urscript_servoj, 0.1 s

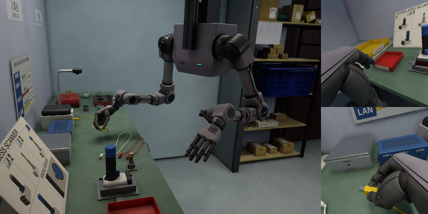R joints -16 12 117 12 -48 63, 457 -280 88, 41 58 -71, 76 -64 -9, 8, tips 14 35 124, 21 57 125, 5 58 125, -12 43 56, -28 40 50. L joints -31 11 133 -9 -45 46, 378 308 140, 42 -20 -88, -84 -46 -30, 96, tips 15 12 123, 26 -105 124, 5 -106 125, -16 -106 122, -40 -102 103. Torso joints 509. Base. Camera 1060 884 569, -64 -72 -27, -76 65 3
servoj([-0.2811, 0.2098, 2.0369, 0.2085, -0.8393, 1.0982]) # right
rq_move(233) # right
set_thumb([0.014, 0.035, 0.124]) # right
set_index([0.021, 0.057, 0.125]) # right
set_middle([0.005, 0.058, 0.125]) # right
set_ring([-0.012, 0.043, 0.056]) # right
set_little([-0.028, 0.040, 0.050]) # right
servoj([-0.5403, 0.1877, 2.3141, -0.1584, -0.7873, 0.8088]) # left
rq_move(0) # left
set_thumb([0.015, 0.012, 0.123]) # left
set_index([0.026, -0.105, 0.124]) # left
set_middle([0.005, -0.106, 0.125]) # left
set_ring([-0.016, -0.106, 0.122]) # left
set_little([-0.040, -0.102, 0.103]) # left
set_torso([0.509])
set_base([0.000, 0.000, 0.0000])

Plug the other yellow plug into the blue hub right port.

servoj([-0.2867, 0.2679, 2.0415, 0.2473, -0.8633, 1.2286]) # right
rq_move(255) # right
set_thumb([0.018, 0.061, 0.113]) # right
set_index([0.020, 0.041, 0.119]) # right
set_middle([0.005, 0.046, 0.119]) # right
set_little([-0.027, 0.040, 0.051]) # right
servoj([-0.5400, 0.1848, 2.3143, -0.1583, -0.7874, 0.8062]) # left
set_base([0.000, 0.000, -0.0001])
